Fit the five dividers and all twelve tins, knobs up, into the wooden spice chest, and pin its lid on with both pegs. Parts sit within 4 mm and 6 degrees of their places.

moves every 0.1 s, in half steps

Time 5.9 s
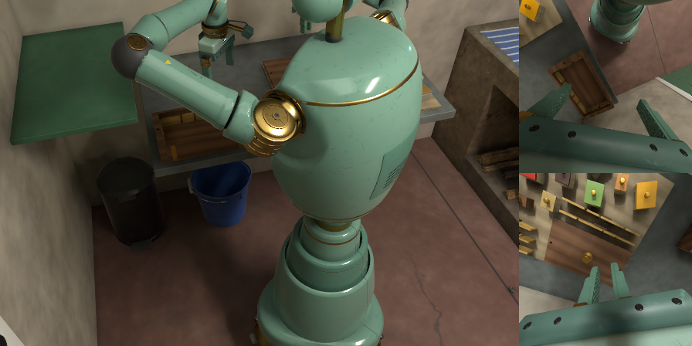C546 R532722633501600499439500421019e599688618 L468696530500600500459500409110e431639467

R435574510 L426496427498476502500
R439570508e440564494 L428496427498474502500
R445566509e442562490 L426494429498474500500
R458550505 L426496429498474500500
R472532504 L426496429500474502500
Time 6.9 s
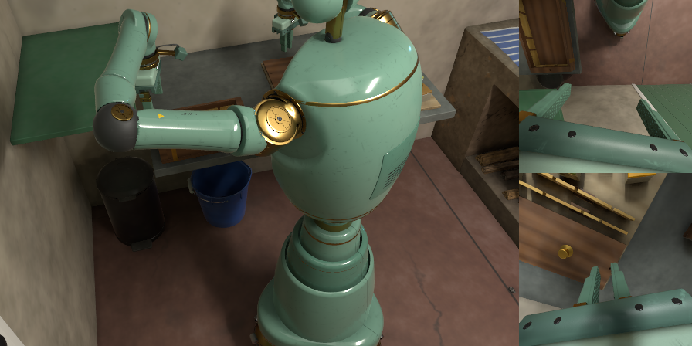C546 R516741636500600500439500421019e583704616 L427693493501600500505500400110e431648422

L411488454498474502500
L411484478500478502500
L418482499500484502500
L437484512498490502500
L461488516
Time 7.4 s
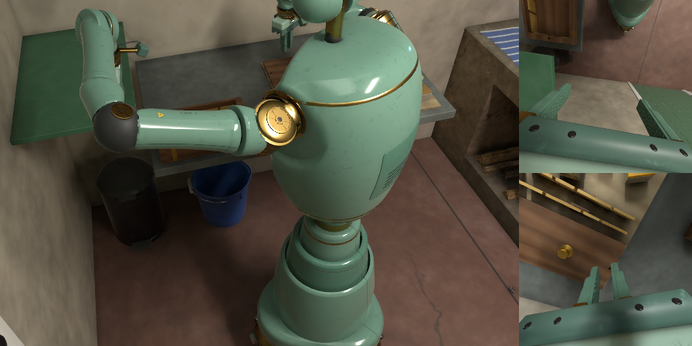C546 R516741636500600500439500421019e583704616 L408690490501600499519499402110e431648422

L481494511
hold
hold
hold
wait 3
L502496498
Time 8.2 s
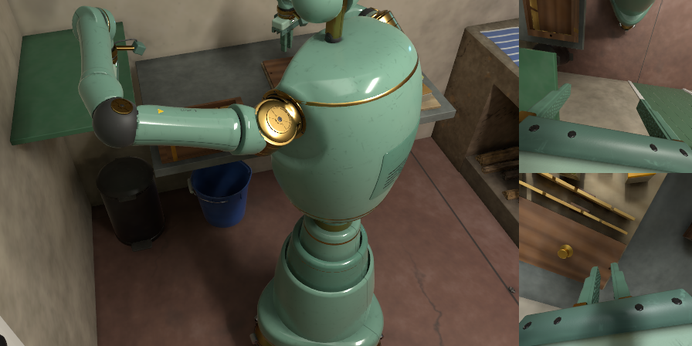C546 R516741636500600500439500421019e583704616 L406690491500600499519499402110e431647424

hold
hold
L500500500
hold
Re504490504
R500498500e509470511
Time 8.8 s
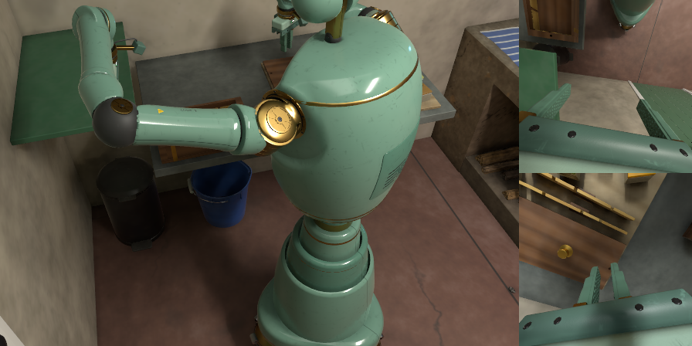C546 R516741636500600500439500421019e583704616 L406689491500600499519499402110e431647424

Re513454515
Re513450515
Re513450515
Re509452513
Re507454510
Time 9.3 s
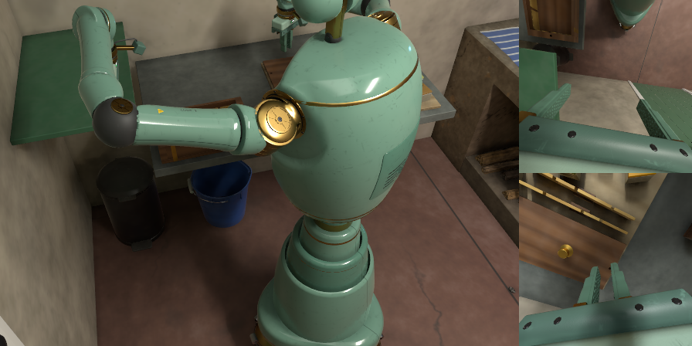C546 R516741636501600500439501421019e586692620 L406689491500600499519499402110e431647424

Re505454508
Re501454508
Re502456506
Re502462504
Re498460504
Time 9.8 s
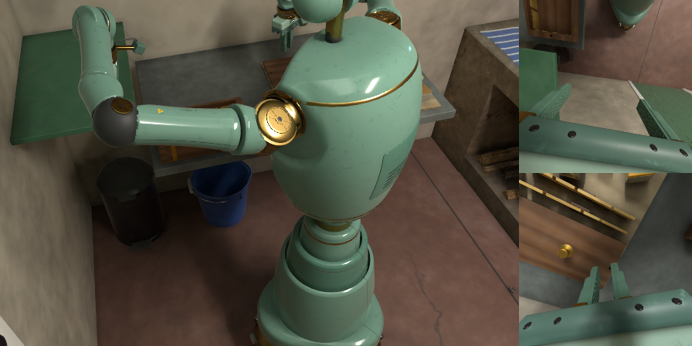C546 R516741636500600500439500421019e587680622 L406689491500600499519499402110e431647424

Re494458504
Re496458502
Re492464501
hold
R500500498
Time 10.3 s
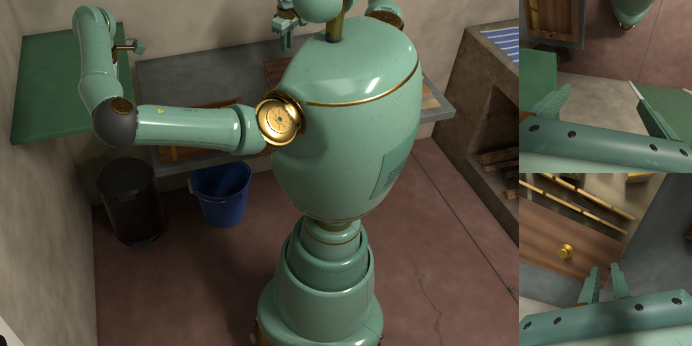C546 R516741636501600500439500421019e585671622 L406689491500600499519499402110e431647424

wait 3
R500498500
L500504500
R500496500e502504500 L500512500e498512500
Re504510502 L500518500e496522500
Re506516502 L500522500e496528500
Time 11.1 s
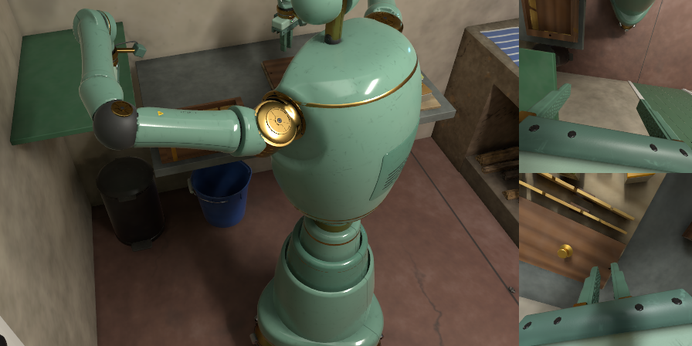C546 R516741636500600500439500421019e586672622 L406692491500600499519499402110e430649424

Re506518502 L500524500e494532500
Re506522504 L502530500e492538499
Re506524504 L502536498e492542499
Re506528504 L500540498e492548499
Re506530504 L498540500500500498500e490548501
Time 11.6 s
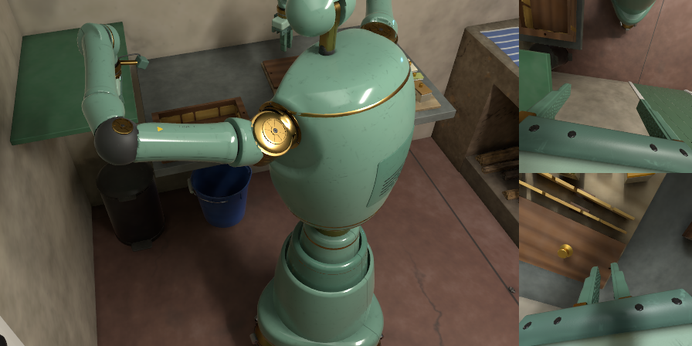C546 R516741636500600500439500421019e587678623 L406700491500600499520499402110e429659424

R500498498498500500500e504528504 L500542500e490548501
Re504528504 L502544500e490548499
Re502528504 L502544500e490548499
R500498500500500500500e502524504 L500538500e492542499
Re500526504 L500538498e492546499
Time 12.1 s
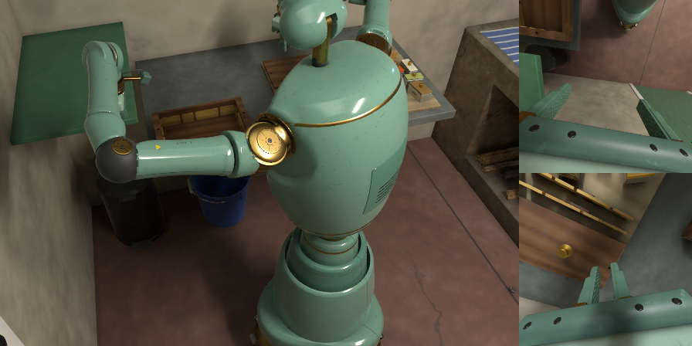C546 R516741636500600500439500421019e588686625 L406712491501600499519499402110e426671424

Re500532506 L502538498e490550499
Re500530506 L502538500e490548499
Re498526506 L500534500e492542499
R500500498e498530506 L502532498e492544501
R500502498e496534506 L502528498e490548501
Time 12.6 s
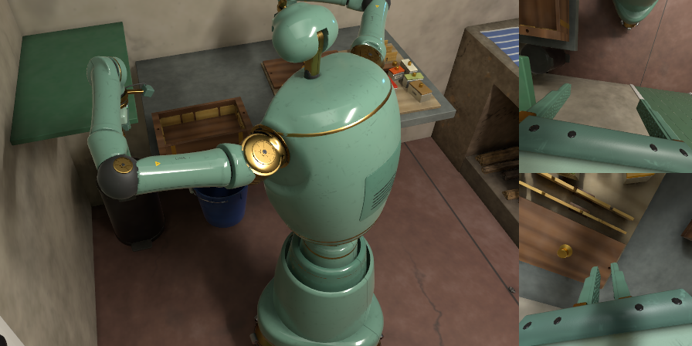C546 R516741636500600500439500421019e587693626 L406721491501600499519499402110e424684423

R500502500e496526506 L500524498e492540501
Re498516504 L502518498e494528502
L502512498e496518500
L502506498500500502500e496514502
Le498508500
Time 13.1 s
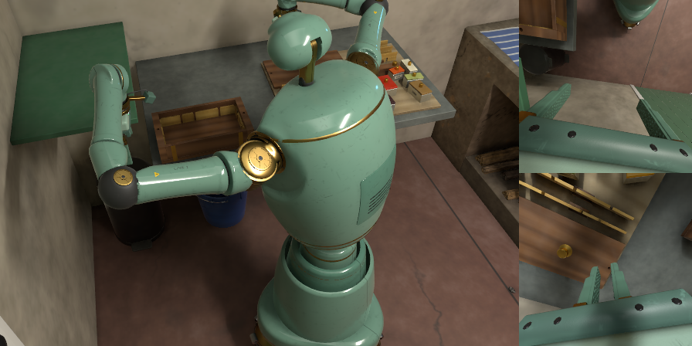C546 R516741636500600500438500421019e587697627 L406726491501600499519499402110e422691423

hold
hold
hold
R517510489500490500500
R533520478500474500500
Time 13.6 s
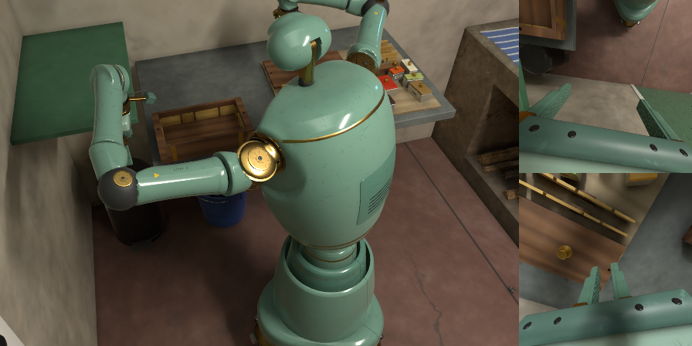C546 R518742634500600500442500418019e588698627 L406726491500600499519499402110e422691423

R556530463500452500500
R569536454500432500500
R575542451500422500500
R575546451500422500500
R571548452500426498500
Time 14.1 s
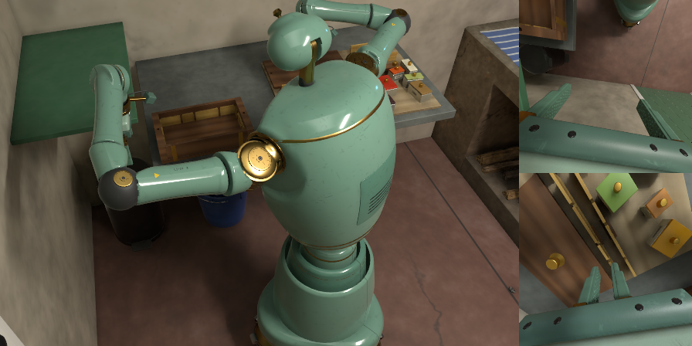C546 R535753623499600500500500400019e606707620 L406726491500600499519499402110e422691423

R565546458500436498500
R544540471498460498500
R525532484498484500500
R508518493
R504506498500500500500
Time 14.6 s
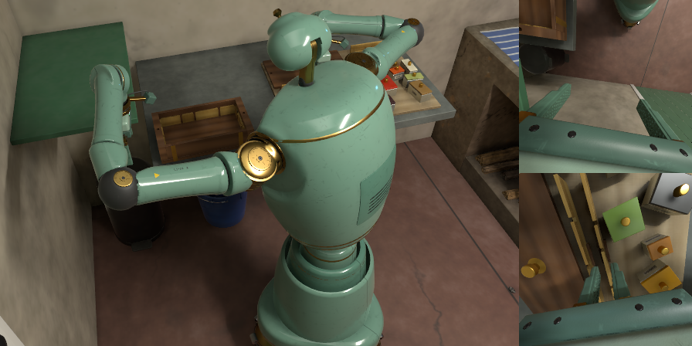C546 R543761618500600500525500403019e616712612 L406726491500600499519499402110e422691423

hold
hold
R500512500
R500526500
R500540500
R500544500
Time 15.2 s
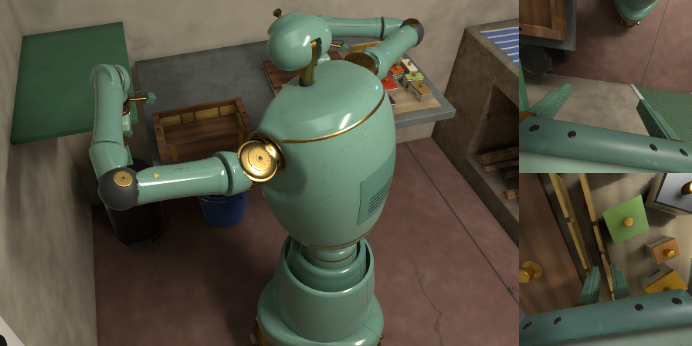C546 R543766618500600500525500403019e616712612 L406726491500600499519499402110e422691423

R500538498
R500526500
R500512500
hold
hold
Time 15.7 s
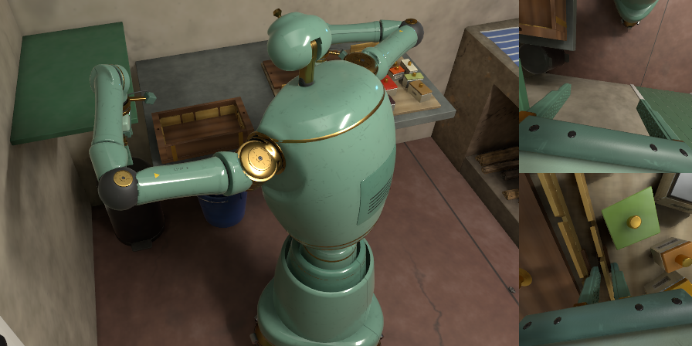C546 R543772618500600500525500403019e616713612 L406726491500600499519499402110e422691423

R502498498500500500481
hold
hold
R500500500
hold
hold
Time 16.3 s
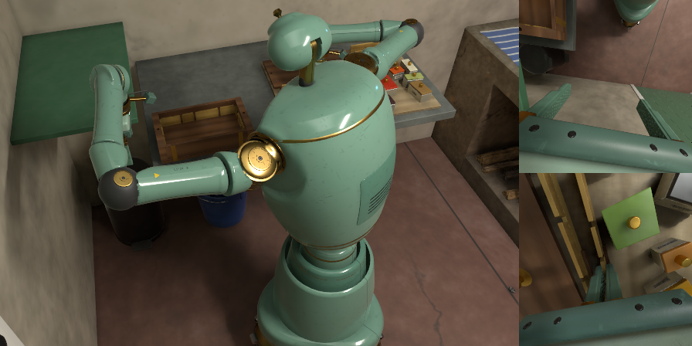C546 R543772618500600500525500403005e616713612 L406726491500600499519499402110e422691423

R500478500
R500454500
R494428496
R483412491500496500500
R455418479500478498500
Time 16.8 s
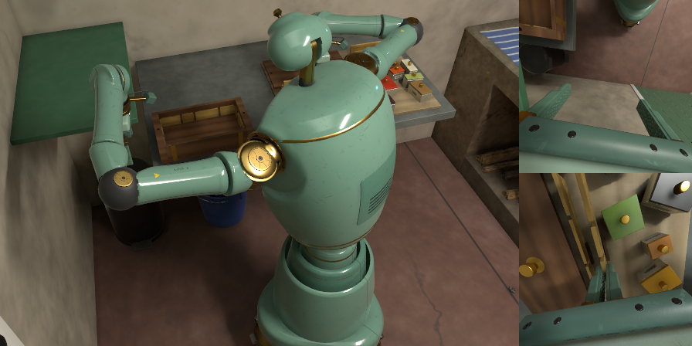C546 R542758617499600500526500403005e614711614 L406726491500600499519499402110e422691423

R430438467500458498500
R416464463500438500500e406462554 L500500500
R412480460500426502500e405460546
R412490458500420502500
R412496458500420500500
